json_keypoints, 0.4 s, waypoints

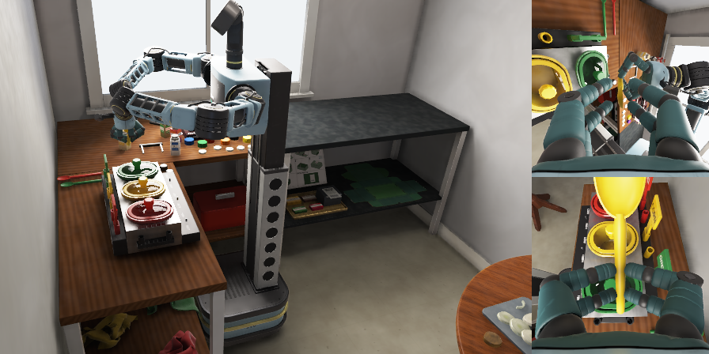R 454 -11 238, 0 71 -71, 100 0 0, 7, tips 19 -11 108, 19 12 108, -19 12 108, -19 -12 108. L 473 68 336, -1 -71 -70, 0 -70 71, 20, tips 19 18 131, 19 -18 131, -19 -19 131, -19 18 131. Base. Camera 576 1622 1013, -34 -80 -49, -93 35 6
{"right": {"points": [454.5, -96.4, 322.6, 440.4, -11.4, 237.9, 467.6, -11.3, 237.8], "thumb": [18.5, -11.5, 108.0], "index": [18.6, 11.9, 108.3], "middle": [-18.6, 12.0, 108.3], "ring": [-18.6, -11.9, 108.2]}, "left": {"points": [474.3, 153.0, 420.5, 473.5, 53.6, 350.3, 473.4, 81.7, 321.9], "thumb": [18.5, 18.2, 131.4], "index": [18.6, -18.1, 131.5], "middle": [-18.6, -18.5, 131.3], "ring": [-18.6, 18.2, 130.9]}, "base": [0.0, 0.0, 0.000]}

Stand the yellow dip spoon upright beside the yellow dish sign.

{"right": {"points": [454.5, -96.5, 322.6, 444.0, -11.4, 238.0, 464.0, -11.4, 237.9], "thumb": [18.5, -9.4, 107.5], "index": [18.6, 8.2, 106.5], "middle": [-18.6, 9.1, 106.3], "ring": [-18.6, -9.1, 106.3]}, "left": {"points": [474.1, 133.5, 400.8, 473.3, 34.0, 330.8, 473.3, 62.0, 302.3], "index": [18.6, -18.0, 131.5], "middle": [-18.6, -18.6, 131.3], "ring": [-18.6, 18.3, 130.9]}, "base": [-0.1, 0.2, 0.000]}
